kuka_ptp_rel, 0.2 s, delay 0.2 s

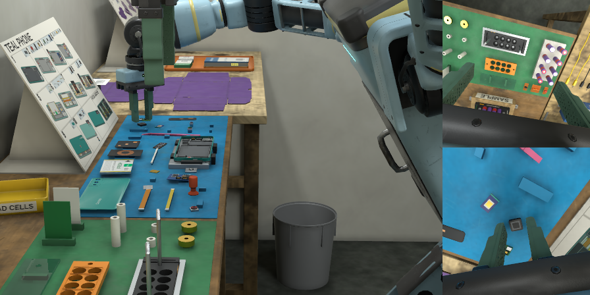R joints 126 49 -110 59 -79 79 -122, 613 -470 25, 0 0 -100, 76 64 0, 28. L joints 14 128 30 92 127 -96 20, 451 421 322, 0 0 -100, 0 100 0, 110. Torso joints 366. Base. Camera 346 1258 477, 4 -95 -29, -100 -4 0

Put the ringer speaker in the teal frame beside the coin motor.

R: PTP_REL {A1 -0.70, A2 -0.23, A3 0.06, A4 -0.70, A5 0.02, A6 -0.51, A7 -0.44}
